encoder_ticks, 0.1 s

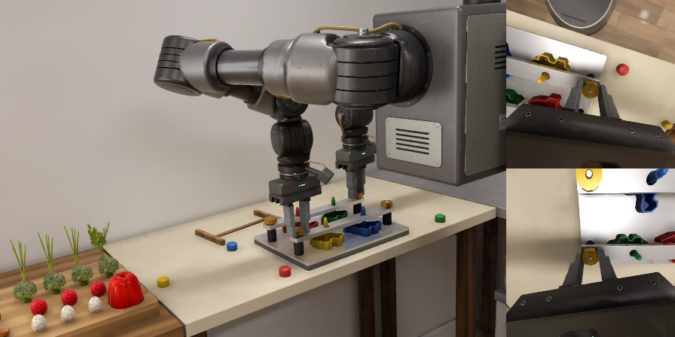R joints 92 12 -109 101 -71 -2 166, 481 -91 918, 0 1 -100, -22 98 1, 27. L joints 95 25 -118 132 -67 -12 -164, 369 184 916, -1 0 -100, -5 100 0, 29. Torso joints 791. Base. Camera -558 850 1347, 83 -50 -24, -53 -84 -8
3094,2188,809,3199,1239,2026,3934,27,3132,2329,710,3544,1285,1907,180,29,791,0,0,2048

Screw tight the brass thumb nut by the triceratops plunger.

3094,2189,810,3201,1238,2027,3933,19,3132,2333,710,3541,1286,1908,169,19,791,0,0,2048
